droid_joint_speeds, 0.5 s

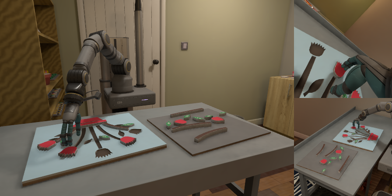R joints 41 50 15 76 -15 19 1, 585 -281 52, 0 0 -100, 92 -39 0, 58, tips 12 4 104, 17 75 105, 3 75 106. Torso joints 523. Base. Camera 1211 -233 329, -92 32 -24, 33 94 -2

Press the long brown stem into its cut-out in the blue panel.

[-0.02, -0.02, -0.01, 0.02, 0.00, 0.00, 0.02, 0.29, 0.000, 0.003, 0.000, 0.000, -0.002, 0.000, 0.000, 0.000, 0.000, 0.000, 0.000, 0.000, 0.000]
